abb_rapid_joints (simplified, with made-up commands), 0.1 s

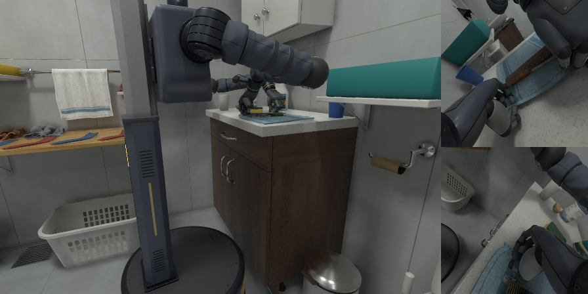R joints 71 15 -84 107 71 -63 4, 381 111 862, 0 -7 -100, 4 100 -7, 0, tips 18 41 104, 19 55 107, 6 45 63, -10 43 56, -22 42 51. L joints 61 35 -60 82 99 -74 -57, 553 106 863, 0 -8 -100, 5 100 -8, 0, tips 18 -38 106, 19 -55 106, 7 -45 63, -10 -43 56, -22 -42 51. Torso joints 639. Base. Camera -173 -810 1000, 40 88 -26, 91 -42 -3
T_ROB_R: MoveAbsJ [71.4,14.7,-84.3,107.5,70.7,-63.2,3.9], v10, fine, tool0;
T_ROB_R: g_MoveTo 0.0;
T_ROB_R: Set_thumb [17.8,40.5,104.4];
T_ROB_R: Set_index [18.8,55.1,106.6];
T_ROB_R: Set_middle [6.3,44.7,62.8];
T_ROB_R: Set_ring [-9.7,42.9,55.9];
T_ROB_R: Set_little [-21.8,41.8,51.1];
T_ROB_L: MoveAbsJ [61.4,35.3,-60.0,81.6,99.2,-73.9,-56.9], v10, fine, tool0;
T_ROB_L: g_MoveTo 0.0;
T_ROB_L: Set_thumb [17.7,-38.1,105.9];
T_ROB_L: Set_index [18.9,-55.3,106.1];
T_ROB_L: Set_middle [6.7,-45.1,62.6];
T_ROB_L: Set_ring [-10.3,-43.2,55.9];
T_ROB_L: Set_little [-22.0,-42.0,50.8];
Set_torso [638.6];
Set_base [0.0,0.0,0.0];

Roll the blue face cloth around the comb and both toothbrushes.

T_ROB_R: MoveAbsJ [70.7,16.7,-83.1,109.4,71.0,-61.6,3.4], v80, fine, tool0;
T_ROB_R: g_MoveTo 0.1;
T_ROB_R: Set_thumb [19.0,45.4,102.0];
T_ROB_R: Set_index [19.6,49.5,103.5];
T_ROB_R: Set_middle [6.3,44.0,63.4];
T_ROB_R: Set_ring [-9.8,43.1,55.7];
T_ROB_R: Set_little [-21.3,41.2,51.2];
T_ROB_L: MoveAbsJ [63.5,34.4,-61.1,82.4,97.5,-75.3,-53.7], v100, fine, tool0;
T_ROB_L: Set_thumb [18.7,-45.0,102.3];
T_ROB_L: Set_index [19.9,-49.3,104.0];
T_ROB_L: Set_middle [6.7,-44.4,63.3];
T_ROB_L: Set_ring [-10.4,-43.5,55.8];
T_ROB_L: Set_little [-21.6,-42.0,50.7];
Set_base [0.1,0.0,0.0];
